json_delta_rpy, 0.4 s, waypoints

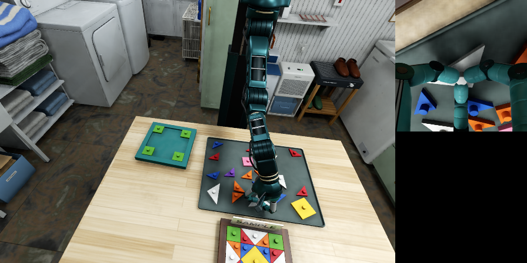R 697 76 12, 0 0 -100, -81 -59 0, 9, tips 0 -12 135, 11 7 135, -11 7 136. Base. Camera 1054 -129 732, -68 -8 -73, -16 99 4

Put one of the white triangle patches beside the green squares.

{"arm": {"position": {"x": -0.5, "y": -1.9, "z": 17.9}, "rotation": {"roll": -0.3, "pitch": -0.2, "yaw": -0.8}, "grip": 0.00, "thumb": {"thumb_x": 0.0, "thumb_y": 12.0, "thumb_z": -8.9}, "index": {"index_x": -16.2, "index_y": -9.4, "index_z": -14.1}, "middle": {"middle_x": 16.7, "middle_y": -9.9, "middle_z": -14.2}}}
